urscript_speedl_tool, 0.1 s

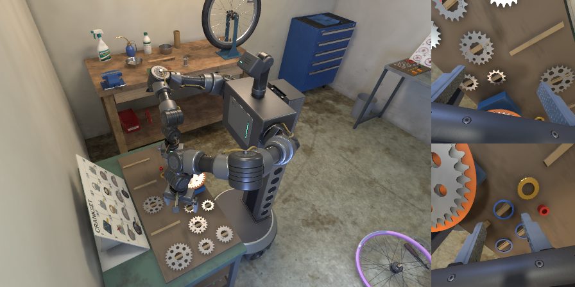R -174 964 886, 0 100 0, -100 0 0, 54. L -102 899 586, 2 100 9, -97 0 25, 110. Base. Camera 1905, 3 68 73, 100 -4 0

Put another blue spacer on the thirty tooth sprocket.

speedl(in_tool([0.000, 0.001, 0.108, 0.00, 0.00, 0.00]), a=5) # right
rq_move(130) # right
speedl(in_tool([0.221, -0.056, -0.012, 0.02, 0.11, 0.11]), a=5) # left
rq_move(0) # left
set_base([0.000, 0.000, 0.00])
